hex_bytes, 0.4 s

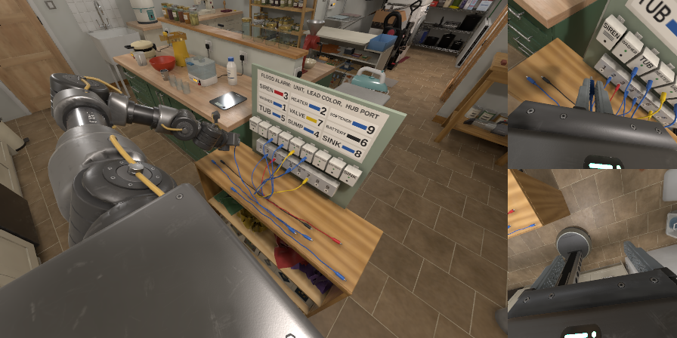R 510 302 -136, 0 100 0, 67 0 -74, 110. L -78 515 646, 36 64 68, 93 -19 -32, 11. Base. Head 48 47. Camera 745, 0 73 68, 100 0 0

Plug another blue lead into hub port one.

80080080080080080000061D764BAF4BA73D839F14800800800800800
